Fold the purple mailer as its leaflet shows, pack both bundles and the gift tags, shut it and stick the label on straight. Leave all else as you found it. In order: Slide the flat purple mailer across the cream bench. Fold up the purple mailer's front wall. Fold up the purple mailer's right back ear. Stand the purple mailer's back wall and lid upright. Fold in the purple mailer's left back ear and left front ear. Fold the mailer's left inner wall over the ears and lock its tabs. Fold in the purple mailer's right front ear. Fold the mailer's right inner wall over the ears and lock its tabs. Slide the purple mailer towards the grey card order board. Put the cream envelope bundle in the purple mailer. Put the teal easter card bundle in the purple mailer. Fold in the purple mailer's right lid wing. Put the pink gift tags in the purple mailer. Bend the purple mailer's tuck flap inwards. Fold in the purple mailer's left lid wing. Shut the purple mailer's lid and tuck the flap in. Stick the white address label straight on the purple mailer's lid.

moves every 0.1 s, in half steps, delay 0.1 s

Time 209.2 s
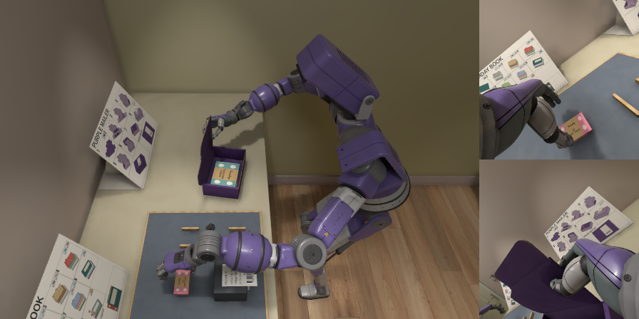C547 R474758521475514404403495524002t517531624i521549625m507549624r488554620e575735589 L457773377498600500600502499068t515495625i521412626m504411625r487411621e555735374

L502564500500496500500t500501500i500501500m500501500
Ri499492497 L502562500t500493500i500504500m500503500
L502558502t500504499i500497500m500499500
L500550500
L500530500i500497500
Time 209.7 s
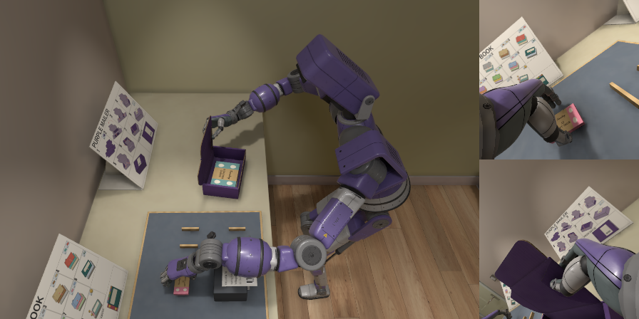C547 R474758521475514404403495524002t517531624i522549625m507549624r488554620e575735589 L457788377498600500600502501065t515493624i521413626m504413625r487411621e556741377

Lt500502500
hold
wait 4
L500500498
hold
hold
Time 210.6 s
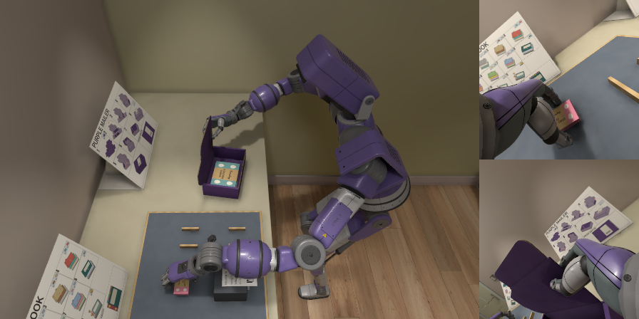C547 R474758521475514404403495524002t517531624i522549625m507549624r488554620e575735589 L457790377498600500600502501067t515495624i521412626m504412625r487411621e556741377

hold
Lt500494500i500505500m500506500r500506500
L500498500t500488500i500510500m500511500r500512500
Lt500488500i500511500m500512500r500512500
Lt500499500i500503500m500503500r500505500
Lt500496500i500502500m500501500r500505500
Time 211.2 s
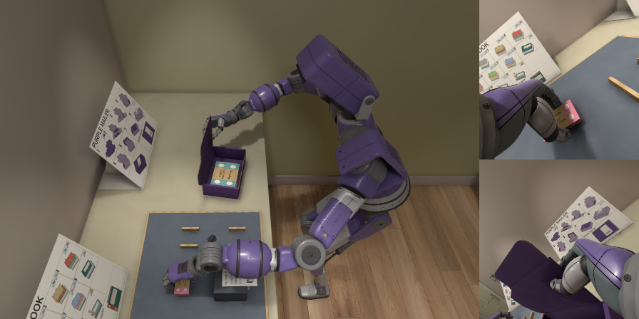C547 R474758521475514404403495524002t517531624i522549625m507549624r488554620e575735589 L457789377498600500600502501048t515485624i521422626m504423625r487423621e556741377

Lt500491499i500504499m500501499r500503500
Lt501486498i500507499m500504499r500503500
hold
Lt500487498i500507499m500505499
Lt500488498i500508499r500503500
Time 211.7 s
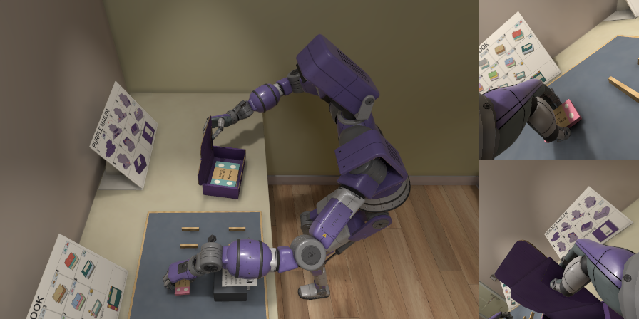C547 R474758521475514404403495524002t517531624i522549625m507549624r488554620e575735589 L457789377498600500600502501044t516483624i521423625m504424625r487425622e556741377

hold
Lm500504500
hold
L500494500
L500484500
L500458500
Rt501516495i498493497 L500420500e498468482
L507410515e502468478
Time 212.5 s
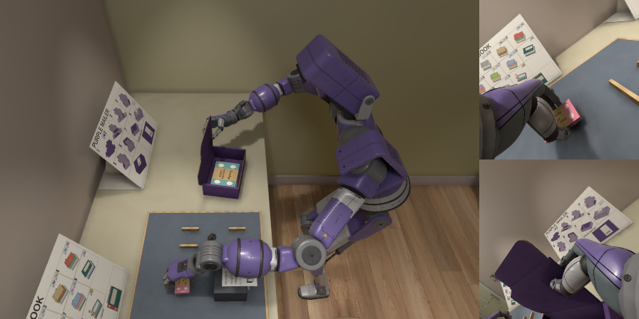C547 R474758521475514404403495524002t517531624i522549625m507549624r488554620e575735589 L457783377498600500600502501044t516483624i521423625m504424625r487425622e556738375

L520428540
L534466569500504498500
Ri500492496 L542486588
L547498599500504498500
L549502603500504498500
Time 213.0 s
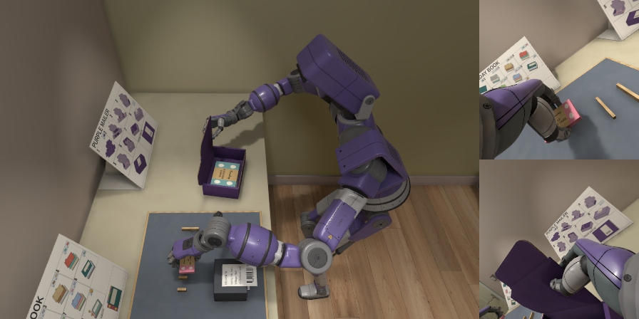C547 R474758521475514404403495524003t517531624i521549625m507549624r488554620e575735589 L465771392498600500600502499044t516483624i521423625m504424625r487425622e561739372

L549500603502506500500t499487498r501503499
L549500603502506500500
L549500601
L549502605500504498500
L549502605500506498500e485520529
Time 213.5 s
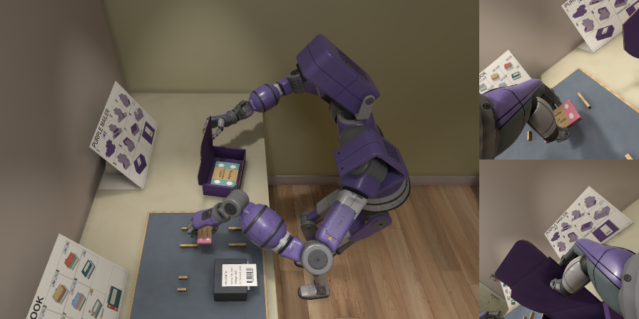C547 R474758521475514404403495524003t517531624i522549625m507549624r488554620e575735589 L479771422498600500600502495044t515483624i521423625m504424625r488425622e561745376

L549500603500506498500
L545500603500504500500
L540502606500504500500
L530502607500506500500
L522504610500506498500
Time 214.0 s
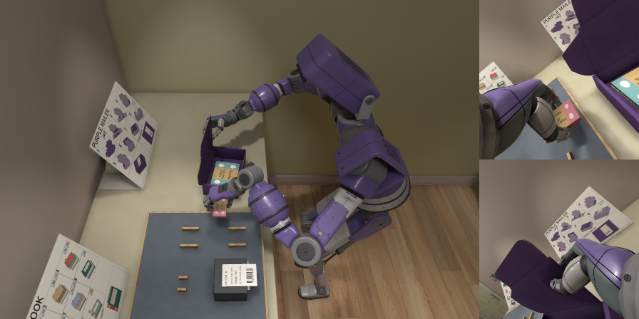C547 R474758521475514404403495524003t517531624i522549625m507549624r488554620e575735589 L489771447498600500600502491044t515483624i521423625m504424625r488425622e555751389

L514506610500504498500
L512506612500504500500e464510581
L510506611500504500500
L510506611500504500500
L502512605502504500500
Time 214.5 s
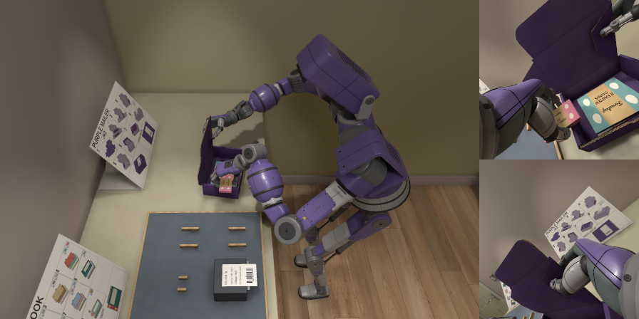C547 R474758521475514404403495524003t517531624i522549625m507549624r488554620e575735589 L493772476499600500599501487044t515483624i521423625m504424625r488425622e546754412

L484520589502504500500
L476526562
L487530533
L497542508
L500562500e517518490
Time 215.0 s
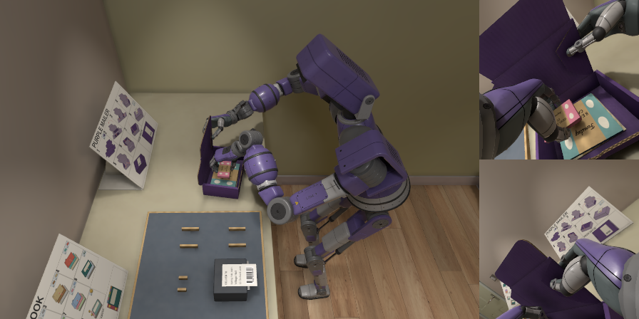C547 R474758521475514404403495524003t517531624i522549625m507549624r488554620e575735589 L490778493499600500599501485044t515483624i521423625m504424625r488425622e545756424

L500564498e515516489
L500550498
L500530500
hold
L500502500
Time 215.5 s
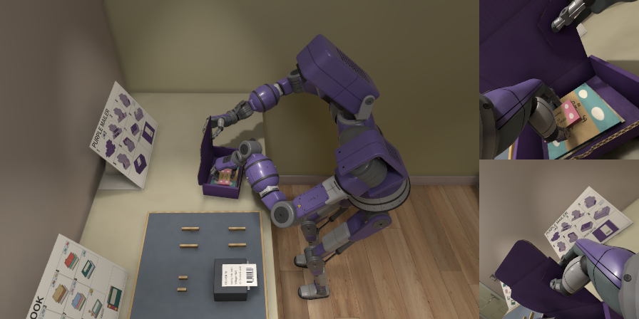C547 R474758521475514404403495524003t517531624i522549625m507549624r488554620e575735589 L490791493499600501599502485044t515483624i521423625m504424625r488425621e548758422

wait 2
Rt501508498i499496499m499494497 Lt499494499i500503499m500502499r500501500
R502502500t499500500i500499500m500499500 Lt499500500i500501500m500501500r500501500
R504502502t500499500i500501500m500501500r500501500 Lt500501500i500499500m500499500r500499500
Rt500498499i501503500m500502499r500502500 L498502500t500501500i500498500m500498500r500498500
R504500502t500498499i500504500m500502499r500503500 L498506500t500502500i500497500m500497500r500497500
Rt500498500m501502500r500504500 L500510502t500503500i500497500m500497500r500497500
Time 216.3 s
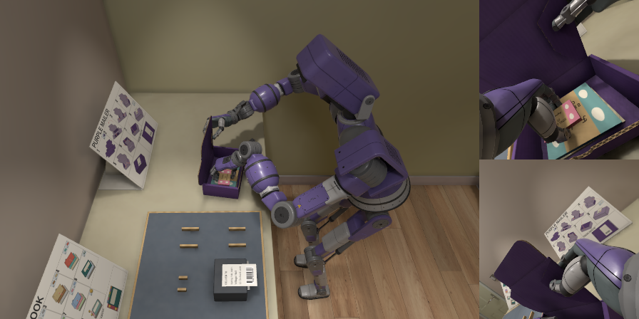C547 R475759521475514404403495524010t517528624i522553625m507552625r488555620e576735589 L490791493499600501599501485049t515485624i521421625m504422625r488423622e548758422

R502500502t499493500i500508498m501512500r500509501 L500512500t500509500i500492500m500492500r500490500
R503500508t498487500i499516500m499517500r500513501 L500514500t500511500m500492500
R512498545t497482500i501520500m498523500r500516501e519484516 Lt501512500r500493500
R522496584500498500500t498484500i499517501m498515500r500513501e532466527 L502514498498500502500t500511500
R532496593506496501500t499494500i499509500m497508500 L504514498t500509500m500498500
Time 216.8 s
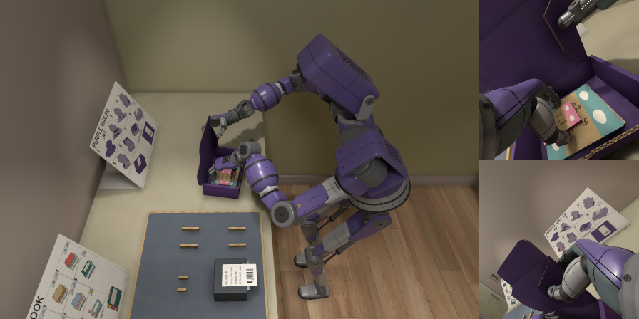C547 R477758528475514404403495524045t515512624i522571625m507573625r487571621e580731592 L490791493499600501599501485062t515491624i521413625m504414625r488413622e548758423

R536496570512494501500t500503500r500504500 L504510498t500508500m500498500
R543498532522490504500t500508500 L504492496
R554500505532486505500t500508500 L506464497t500504500
R557500489536484505500 L512424497502500504500t500498500
R560502485536484505500 L522400498504500504500t500495500
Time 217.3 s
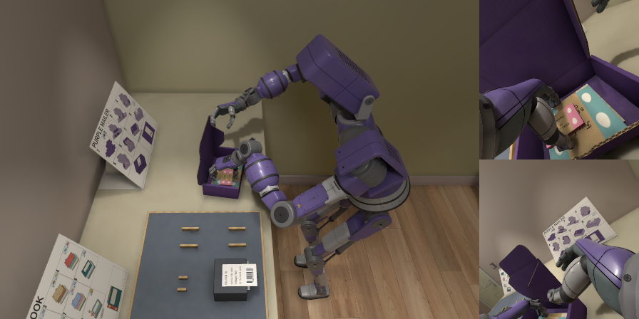C547 R489759539483531407402489515047t515515624i521577625m504577625r487577622e588719598 L491786493498600500599502485072t515500624i521413625m504412625r488413622e547757422

R558502485536484505500 L526392496503500506500t500494500m500501500e472468495
R558504485536484505500 L522390498503500506500e455446488
R550504482536482503500 L514388499503500506500e441422485
R542510476538482503500 L508386501504502504500e437404484
R523514466536484505500 L504390500504502504500e443396485
